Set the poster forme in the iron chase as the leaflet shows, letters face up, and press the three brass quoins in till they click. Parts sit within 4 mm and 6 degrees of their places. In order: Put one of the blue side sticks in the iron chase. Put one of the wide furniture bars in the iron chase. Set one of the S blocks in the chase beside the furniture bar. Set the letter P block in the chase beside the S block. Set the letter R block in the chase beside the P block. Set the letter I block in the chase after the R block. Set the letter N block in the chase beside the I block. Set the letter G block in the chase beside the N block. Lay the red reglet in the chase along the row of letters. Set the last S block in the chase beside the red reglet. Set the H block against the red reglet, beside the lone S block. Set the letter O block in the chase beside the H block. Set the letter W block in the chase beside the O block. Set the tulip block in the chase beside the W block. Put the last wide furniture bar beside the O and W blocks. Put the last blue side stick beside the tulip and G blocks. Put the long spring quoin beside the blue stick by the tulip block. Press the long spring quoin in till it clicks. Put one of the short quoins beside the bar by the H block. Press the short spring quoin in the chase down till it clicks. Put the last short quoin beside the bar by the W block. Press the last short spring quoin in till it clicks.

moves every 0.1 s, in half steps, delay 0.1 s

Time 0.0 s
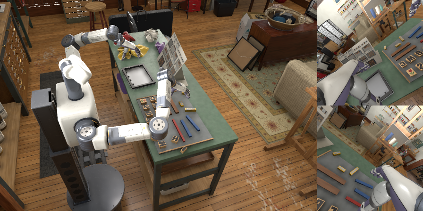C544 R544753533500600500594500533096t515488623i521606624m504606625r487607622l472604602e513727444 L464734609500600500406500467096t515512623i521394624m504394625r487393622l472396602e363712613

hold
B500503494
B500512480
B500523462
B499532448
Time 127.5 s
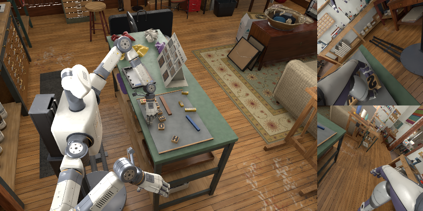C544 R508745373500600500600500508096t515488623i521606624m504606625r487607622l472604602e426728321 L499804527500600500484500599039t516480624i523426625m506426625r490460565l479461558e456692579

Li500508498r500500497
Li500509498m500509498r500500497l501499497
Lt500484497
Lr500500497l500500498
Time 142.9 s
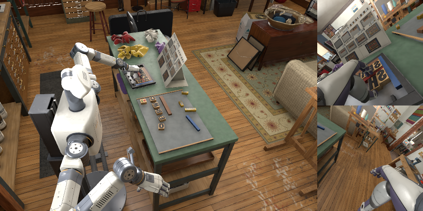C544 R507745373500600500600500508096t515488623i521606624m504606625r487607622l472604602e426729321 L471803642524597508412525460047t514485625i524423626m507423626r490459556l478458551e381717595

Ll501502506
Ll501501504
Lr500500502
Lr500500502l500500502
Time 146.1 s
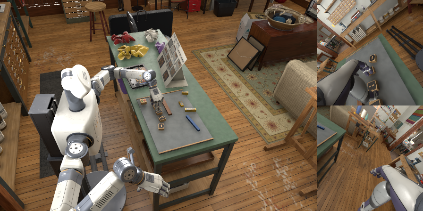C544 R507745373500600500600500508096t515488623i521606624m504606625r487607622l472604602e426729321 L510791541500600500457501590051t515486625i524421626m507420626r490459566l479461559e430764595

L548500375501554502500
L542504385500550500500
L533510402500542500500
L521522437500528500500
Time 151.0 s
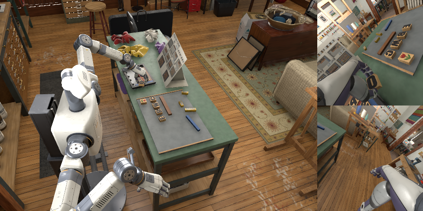C544 R508745373500600500600500508096t515488623i521606624m504606625r487607622l472604602e426729321 L478790620509600500401509503037t515480624i524428625m506428625r490458556l478459552e388701593

L447500628502446499500e495500499
L452504616502450499500
L461516599502458499500
L474528571502470499500
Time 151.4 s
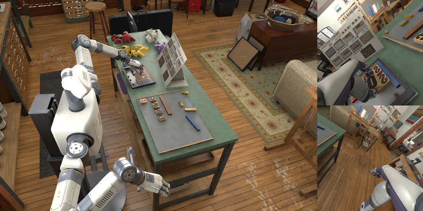C544 R508745373500600500600500508096t515488623i521606624m504606625r487607622l472604602e426729321 L468791644510599503406511468037t515480624i524428625m506428625r490458556l478459552e388702594

L488536535
L498530508
hold
hold
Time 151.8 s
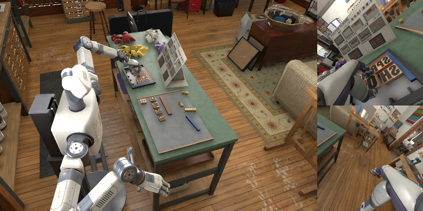C544 R508745373500600500600500508096t515488623i521606624m504606625r487607622l472604602e426729321 L466797651510599505409511460037t515480624i524428625m506428625r490458556l478459552e389706595

hold
L503506501499498498500
L504514502
L504526502
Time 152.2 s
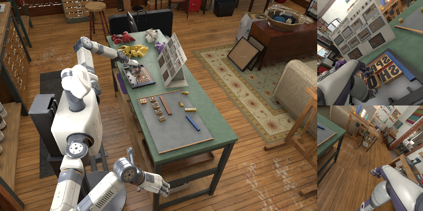C544 R508745373500600500600500508096t515488623i521606624m504606625r487607622l472604602e426729321 L466798651511599505410512459037t515480624i524428625m506428625r490458556l478459552e389707596

L504532502t500482496m500508498r499499499l500499499
L506530499
L508518498t500487498i499508499m500506499r500499500
L505510497t501496500i500503500m500502500r501500500l500501501
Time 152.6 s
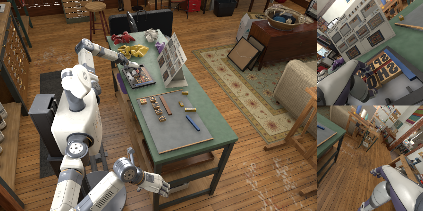C544 R508745373500600500600500508096t515488623i521606624m504606625r487607622l472604602e426729321 L467803651511599504410512459037t514480624i524428625m507428625r490457556l478458551e390711597

L499504498501500497500t501501500i500499500m500499500
L495498499505500488500t501503500i500497500m500497500r500501500
L494494497509500479500t501504500i500496500m500497500
L499496498509500479500
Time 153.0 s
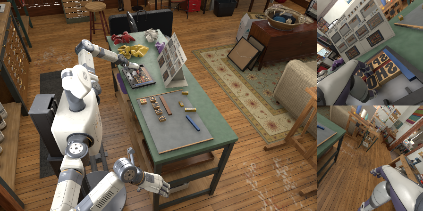C544 R508745373500600500600500508096t515488623i521606624m504606625r487607622l472604602e426729321 L467804651516598507410517459043t515483624i524426626m507425626r490458556l478459552e385715596

L508500502t500501500i500497500m500498500r500501502l501500501
L512500505t500499500r500501503l501500503
Lr500501503l501501503
L503500501r500501506
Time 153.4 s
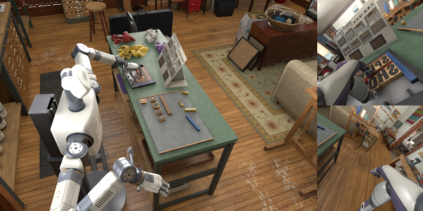C544 R508745373500600500600500508096t515488623i521606624m504606625r487607622l472604602e426729321 L469803652523597509412525460047t515485624i524423626m507423626r490459558l478459554e383718596

Ll500500502
Lr500500503l500500502
L501498502499500503500r500500501
L501486502496500509500r500500502l500500502
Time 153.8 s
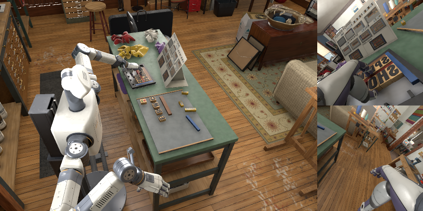C544 R507745373500600500600500508096t515488623i521606624m504606625r487607622l472604602e426729321 L469803652523597509412525460047t515484624i524422626m507423626r490460563l478460556e383718596

L501476502494500517500
L504468500491502521500m499499500
L512454488490514527500l500501501
L520442475491528528500t500501500i500499500m500499500l501501502
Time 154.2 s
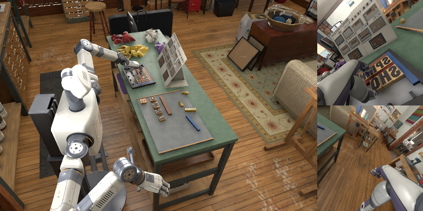C544 R507745373500600500600500508096t515488623i521606624m504606625r487607622l472604602e426729321 L469798651512599504409512460047t515484624i524422626m506422626r490460565l478460558e393706596

L525456455496548521500r500500501l501500501
L529480439498564508500t500502500i500498500m500498500l501500501
L531496431498574501500
L532500433500574500500
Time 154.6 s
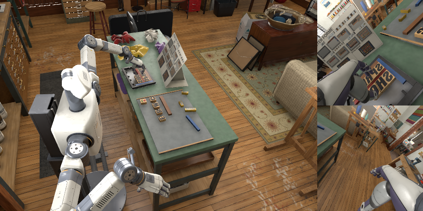C544 R508745373500600500600500508096t515488623i521606624m504606625r487607622l472604602e426729321 L474791641500600500400500494050t515485624i524421626m506421626r490460566l479461559e396705597

L533502430500576500500t500501500e510548517
L533500430498574501500
L535498429498576501500
L533500430498574501500
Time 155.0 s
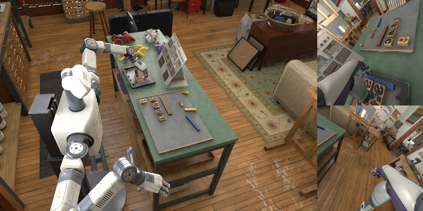C544 R508745373500600500600500508096t515488623i521606624m504606625r487607622l472604602e426729321 L481791627500600500411500546051t515486624i524420626m506420626r490460566l479461560e399714600

L533502430499574498500
L533502430499574498500
L533500430500576500500
L533500430498576501500
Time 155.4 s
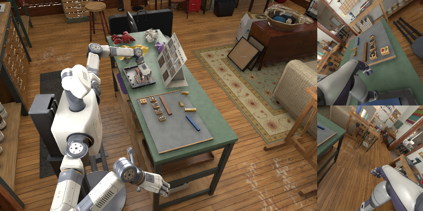C544 R508745373500600500600500508096t515488623i521606624m504606625r487607622l472604602e426729321 L487791613501600500446500584051t515486624i524420626m506420626r490460566l479461560e407727603

L534500432498574501500
L533500430501574502500
L533500430501574502500
L533500430500574500500
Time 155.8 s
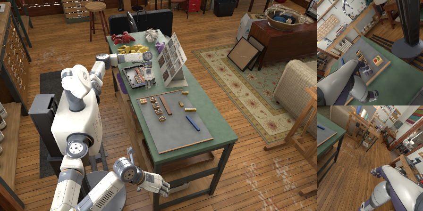C544 R508745373500600500600500508096t515488623i521606624m504606625r487607622l472604602e426729321 L494791599501600500496500600051t515486624i524420626m506420626r490460566l479461560e422745601

L533500430500574500500e586540478
L534500427501576502500e584516477
L533498430501574502500e580492479
L533500430500572500500e575470482
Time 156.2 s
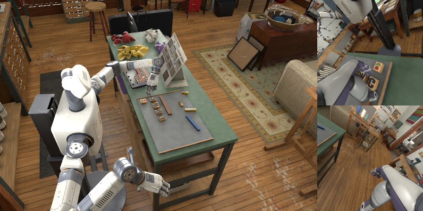C544 R508745373500600500600500508096t515488623i521606624m504606625r487607622l472604602e426729321 L500791585500600500547500589051t515486624i524420626m506420626r490460566l479461560e438750597

L531500431500572500500e572454481
L531500434500570500500e570450478
L528504437498566501500e566458473
L524512446501556502500e560466472
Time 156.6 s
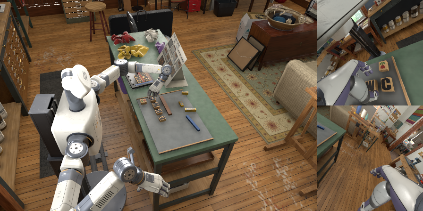C544 R508745373500600500600500508096t515488623i521606624m504606625r487607622l472604602e426729321 L507791571501600500583499555051t515486624i524420626m506420626r490460566l479461560e453741592

L515524466501536502500e539480480
L505532485500516500500e517490490
L501526497e505496497
hold
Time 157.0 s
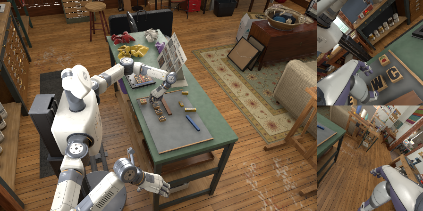C544 R508745373500600500600500508096t515488623i521606624m504606625r487607622l472604602e425728321 L510796565500600500594500535051t515486624i524420626m506420626r490460566l479461560e458738589

L500502500500500500500
L500500500
hold
L500508500
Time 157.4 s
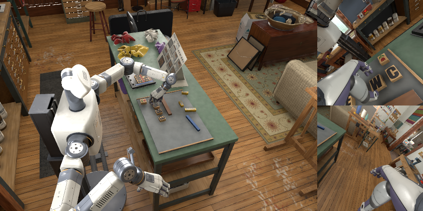C544 R508745373500600500600500508096t515488623i521606624m504606625r487607622l472604602e426728321 L510796565500600500594500535051t515486624i524420626m506420626r490460566l479461560e458738589

L498522501e500494500
L498532501t500495500i500506500m500506500e502492499
L500532500
L500524500t500495500i500506500m500506500
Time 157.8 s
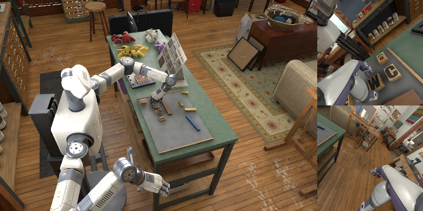C544 R508745373500600500600500508096t515488623i521606624m504606625r487607622l472604602e426729321 L509801565500600500594500535046t515484625i524424626m506423626r490460566l479461560e459738589

Lt500496500i500507500m500506500
Lt500501500i500507500m500506500
Lt500495499i499504499m500503499r500500499
Lt501486498i499504498m500504498r500500497l500500498
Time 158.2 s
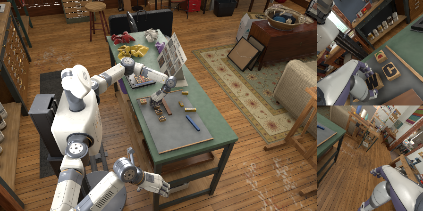C544 R507745373500600500600500508096t515488623i521606624m504606625r487607622l472604602e426729321 L509803565500600500594500535040t515484625i524430626m506429626r490460566l479461560e459738589

Lt502479496i499506498m500505497
Lr500500497l500500497
L500500500i499510498m500509497r500500497
Ll501500498
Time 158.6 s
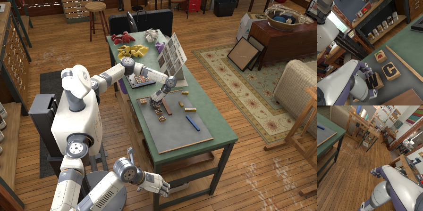C544 R508745373500600500600500508096t515488623i521606624m504606625r487607622l472604602e426729321 L509803565500600500594500535038t515480624i524428626m506428625r491460563l479461557e459738589

Lr500500497l501499498
hold
L500498500r499500497l500500498
L500476500
L499450503500498500500m499509498r500499498l500500498
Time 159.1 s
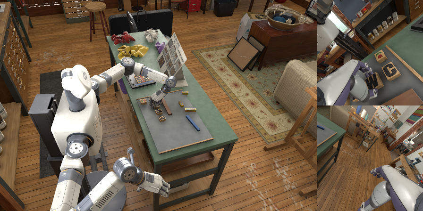C544 R508745373500600500600500508096t515488623i521606624m504606625r487607622l472604602e426729321 L509802565500600500594500535037t515480624i524428625m507428625r490460559l479460554e459738589

L489436520500480500500
L477442544498458501500
L468462565497438502500r499499499l500499499
L464484574497430502500
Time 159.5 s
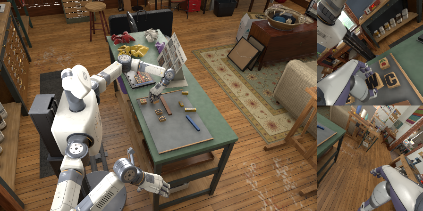C544 R508745373500600500600500508096t515488623i521606624m504606625r487607622l472604602e426729321 L506791573500600499582501558037t515480624i524428625m506428625r490459557l479460552e450734594

L464498577498428504500
L464500577498428504500r500499499l500499499
L462500578498428501500
L461500576497428499500
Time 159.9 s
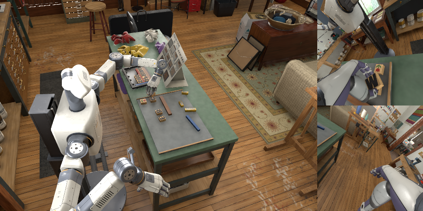C544 R508745373500600500600500508096t515488623i521606624m504606625r487607622l472604602e426729321 L498790588499600497544503590037t515480624i524428625m506428625r490458556l478458551e435734600

L460500579497426499500
L462500578497428499500
L463500575497428499500
L461500576497428499500
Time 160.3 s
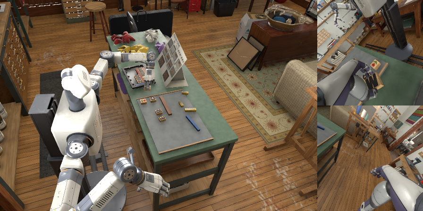C544 R508745373500600500600500508096t515488623i521606624m504606625r487607622l472604602e426729321 L491791604501600495493505600037t515480624i524428625m506428625r490458556l478458551e418734603

L463500575497428499500
L461500576497428499500
L461500576496428498500
L461500576498428497500e426492492
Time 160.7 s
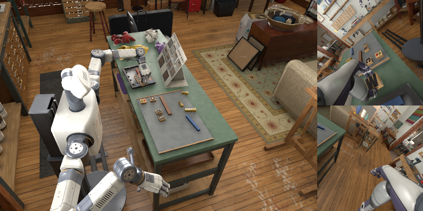C544 R508745373500600500600500508096t515488623i521606624m504606625r487607622l472604602e426729321 L483791619504600493446508584037t515480624i524428625m506428625r490458556l478458551e404732602

L461500576499426498500e427494489
L462500573499428498500e432496486
L462500573498428497500e438494485
L462500573500428496500e443490485
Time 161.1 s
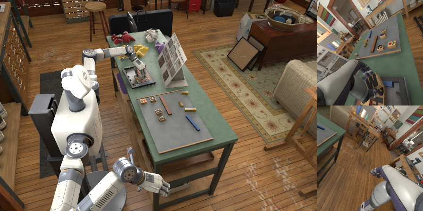C544 R508745373500600500600500508096t515488623i521606624m504606625r487607622l472604602e426729321 L475791634509600495412510546037t515480624i524428625m506428625r490458556l478458551e391730600

L462500573501428497500e446488483
L462498573501428497500e453486483
L463500575501428497500e460484484
L463500575501428497500
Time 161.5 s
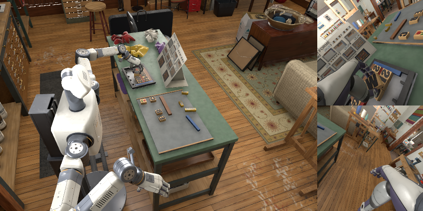C544 R507745373500600500600500508096t515488623i521606624m504606625r487607622l472604602e426729321 L468791650512599500401512497037t515480624i524428625m506428625r490458556l478458551e381728597

L468508565502436496500
L473518553503448498500
L484528532502466499500
L495534515
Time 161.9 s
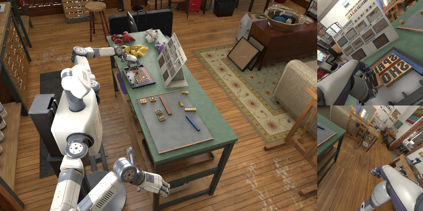C544 R507745373500600500600500508096t515488623i521606624m504606625r487607622l472604602e426729321 L462794661512599505409514461037t515480624i524428625m506428625r490458556l478458551e379723596

L499526503t500482496r500499500
L500512500
hold
hold
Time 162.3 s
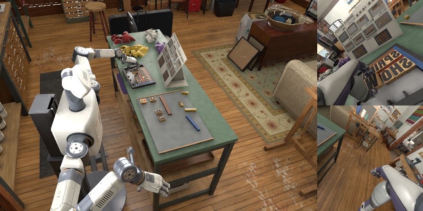C544 R508745373500600500600500508096t515488623i521606624m504606625r487607622l472604602e426729321 L462797661513599506409514460037t514480624i524428625m506428626r490457556l478458551e380724596

L501506502500500504500
L501514502
L501526502500500504500
L501532502
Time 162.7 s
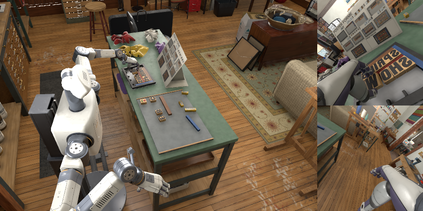C544 R508745373500600500600500508096t515488623i521606624m504606625r487607622l472604602e426729321 L462800661510599506409512460037t514480624i524429625m506428626r490457556l478458551e382724597

L504528500
L508518498t501487498i499507499m500507498
L507510496t500495500i500502500m500502500
L501504497501500497500t500501500i500499500m500499500
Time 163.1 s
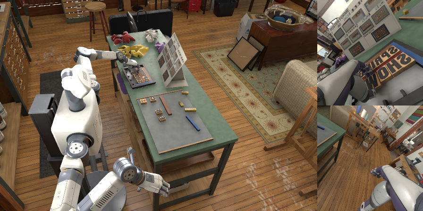C544 R508745373500600500600500508096t515488623i521606624m504606625r487607622l472604602e426729321 L463804661510599506409511460038t514481624i524428626m506428626r490457556l478458551e384726598

L495498499504500486500t500503500i500497500m500497500
L495496499509500476500t500504500i500496500m500496500
L503496501510500481500
L509498504t500501500i500497500m500497500r500501502l500501501
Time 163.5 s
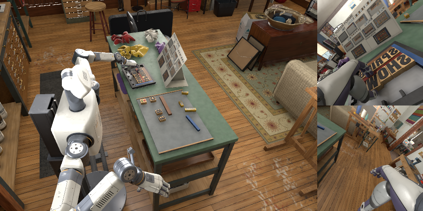C544 R507745373500600500600500508096t515488623i521606624m504606625r487607622l472604602e426729321 L463803661521597510411523461046t514485625i524424626m506424626r490457556l478458551e378730596

L511500503t501499500r500500504l500500503
Lr500501504l500500503
Lr500500503l500500503
hold
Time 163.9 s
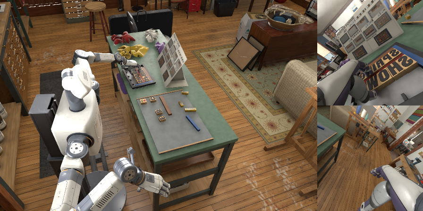C544 R508745373500600500600500508096t515488623i521606624m504606625r487607622l472604602e426729321 L464803662521597511411524461047t514484625i524423626m506422626r490458560l478458554e379730596

Lr500501501
L501490502497500506500r500502503l500500501e506494503
L504472502490500519500r500502503l501502504e523470508
L508452491487500529500t500501500i500499500r500501503e534446510
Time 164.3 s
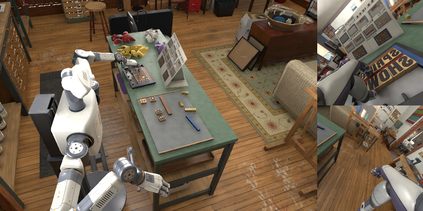C544 R507745373500600500600500508096t515488623i521606624m504606625r487607622l472604602e426729321 L464801662516598508410518460047t515484625i524423626m506422626r490460563l478459557e381728597

L513442467486502531500r500500502
L523448431488504523500t500502500i500498500m500498500r500500502
L529468395494506513500
L529488386498506504500e481454483
